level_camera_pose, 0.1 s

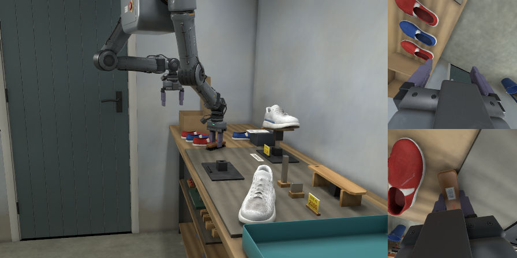R 124 427 1655, 0 100 0, 72 0 -69, 35. L -113 235 1784, 0 100 0, -89 0 -46, 94. Base. Camera 463, 0 21 98, 100 -2 0
R531607664500600500572500431035 L472559696500600500411500454094 B500500500

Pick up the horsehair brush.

R531605664500600500572500431026
